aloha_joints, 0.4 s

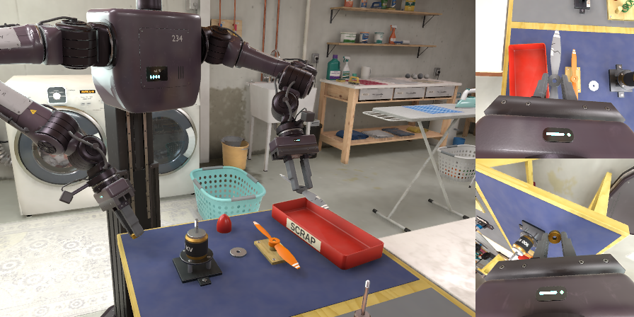R joints 81 91 -130 136 -12 -29 -168, 342 -232 926, 47 27 -84, -88 7 -47, 25. L joints 63 48 -71 109 -60 -35 -70, 551 107 1021, 53 -23 -82, -40 -92 0, 26. Torso joints 828. Camera 1066 -602 1366, -69 66 -31, 68 73 3
[1.105, 0.830, -1.247, 1.910, -1.045, -0.607, -1.216, 0.23, 1.406, 1.595, -2.273, 2.373, -0.209, -0.504, -2.933, 0.22, 0.828]

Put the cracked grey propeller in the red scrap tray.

[1.044, 1.011, -1.233, 1.823, -0.877, -0.436, -1.470, 0.14, 1.406, 1.595, -2.273, 2.372, -0.210, -0.504, -2.932, 0.00, 0.828]
